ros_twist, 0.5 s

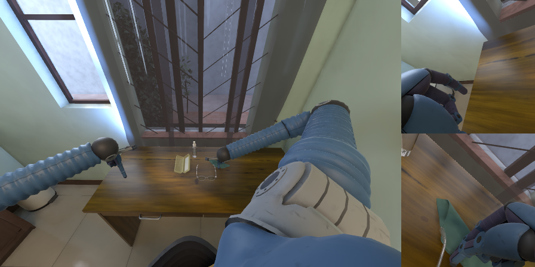R 420 -606 15, -2 2 -100, 59 -81 -3, 0, tips 17 36 144, 17 46 142, 7 36 75, -9 36 58. L 680 -86 211, 0 0 -100, -100 0 0, 85, tips 15 27 139, 15 -111 142, 6 -34 80, -8 -31 71. Camera 59 -66 767, 58 -57 -59, -70 -72 0

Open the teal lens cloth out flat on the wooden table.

right_twist: {linear: {x: 0.002, y: -0.013, z: 0.048}, angular: {x: 0.00, y: 0.00, z: 0.00}}
right_gripper: {position: 0.000}
right_thumb: {thumb_x: 0.000, thumb_y: 0.000, thumb_z: 0.000}
right_index: {index_x: 0.000, index_y: 0.000, index_z: 0.000}
right_middle: {middle_x: -0.002, middle_y: 0.000, middle_z: -0.004}
right_ring: {ring_x: 0.000, ring_y: 0.000, ring_z: 0.000}
left_twist: {linear: {x: 0.000, y: 0.000, z: 0.000}, angular: {x: 0.00, y: 0.00, z: 0.00}}
left_gripper: {position: 0.085}
left_thumb: {thumb_x: 0.000, thumb_y: 0.000, thumb_z: 0.000}
left_index: {index_x: 0.000, index_y: 0.000, index_z: 0.000}
left_middle: {middle_x: 0.000, middle_y: 0.000, middle_z: 0.000}
left_ring: {ring_x: 0.000, ring_y: 0.000, ring_z: 0.000}
